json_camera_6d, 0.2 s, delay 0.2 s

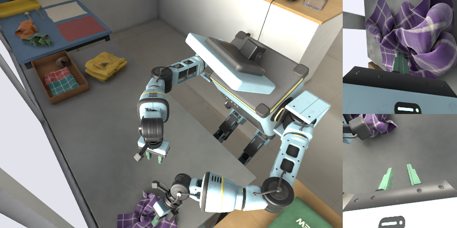R -67 180 918, -2 64 76, -93 -29 22, 38. L -61 421 874, -47 79 39, 65 2 76, 0. Base. Camera 954, 0 -65 -76
{"right": {"position": [-0.067, 0.180, 0.918], "rotation": [-0.366, 0.707, -0.605, -0.930, -0.292, 0.222], "gripper": 0.038}, "left": {"position": [-0.061, 0.421, 0.874], "rotation": [-0.596, -0.609, 0.524, 0.650, 0.017, 0.759], "gripper": 0.000}, "base": [0.000, 0.000, 0.000]}

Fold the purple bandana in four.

{"right": {"position": [-0.067, 0.180, 0.918], "rotation": [-0.366, 0.707, -0.605, -0.930, -0.292, 0.222], "gripper": 0.038}, "left": {"position": [-0.037, 0.408, 0.886], "rotation": [-0.595, -0.609, 0.524, 0.654, 0.012, 0.757], "gripper": 0.003}, "base": [0.000, 0.000, 0.000]}
